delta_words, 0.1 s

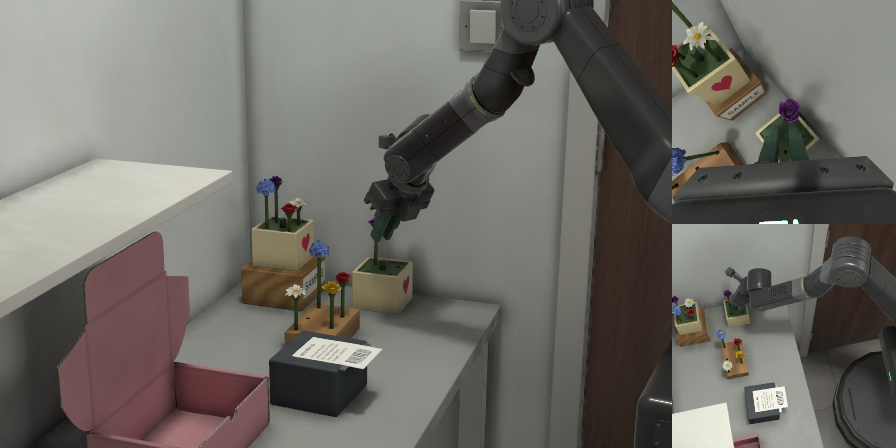R 79 621 1915, -30 85 43, 83 0 56, 13. Camera 757, 0 30 95, 100 1 0

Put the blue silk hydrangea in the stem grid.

R left 11 up 4 near 41 tipnear 1 ccw 4 open 3
